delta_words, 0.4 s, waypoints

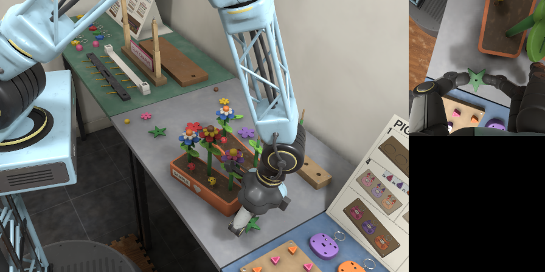R 118 764 620, -17 98 13, 61 0 79, 24, tips 0 -26 158, 30 116 165, 0 21 160, -30 114 166. Camera 794, 1 63 78, 100 -2 0

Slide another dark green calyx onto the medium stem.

R right 15 up 85 near 10 tipaway 0 close 15t500503499i500490507m500496499r500491506
